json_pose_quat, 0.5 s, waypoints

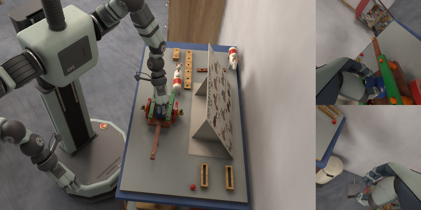R 469 -334 184, 8 0 -100, 99 9 8, 24, tips 13 21 105, 20 57 105, 6 58 105, -8 34 55. L 454 139 135, 8 3 -100, -81 58 -5, 14, tips 13 -23 104, 20 -48 105, 5 -52 105, -8 -35 50. Base. Camera 963 -479 1171, -40 48 -78, 75 66 2
{"right": {"position": [0.469, -0.334, 0.184], "rotation": [0.030, 0.674, 0.738, 0.028], "gripper": 0.024, "thumb": [0.013, 0.021, 0.105], "index": [0.020, 0.057, 0.105], "middle": [0.006, 0.058, 0.105], "ring": [-0.008, 0.034, 0.055]}, "left": {"position": [0.454, 0.139, 0.135], "rotation": [0.040, -0.457, 0.889, -0.005], "gripper": 0.014, "thumb": [0.013, -0.023, 0.104], "index": [0.020, -0.048, 0.105], "middle": [0.005, -0.052, 0.105], "ring": [-0.008, -0.035, 0.050]}, "base": [0.000, 0.000, 0.000]}

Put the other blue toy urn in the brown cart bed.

{"right": {"rotation": [0.031, 0.674, 0.738, 0.028]}, "left": {"position": [0.455, 0.139, 0.131], "gripper": 0.000, "thumb": [0.013, -0.028, 0.104], "index": [0.019, -0.046, 0.105], "middle": [0.005, -0.048, 0.104]}}
